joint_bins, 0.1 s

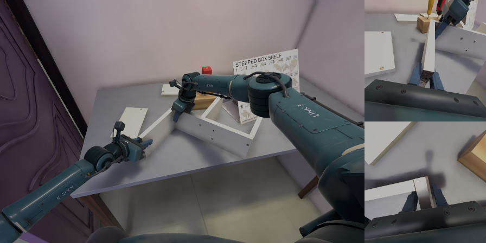R joints 80 24 -105 41 -74 54 -23, 666 -237 74, 25 18 -95, 58 -81 0, 36. L joints 48 18 -71 76 -127 21 -3, 574 -68 77, 52 -72 -47, -81 -58 -1, 20. Torso joints 406. Base. Head -22 42. Camera 107 -31 580, 69 -28 -67, -37 -93 0

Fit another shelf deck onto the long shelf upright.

128 128 128 128 128 128 128 92 128 128 128 128 127 128 128 78 128 128 128 128 128 128
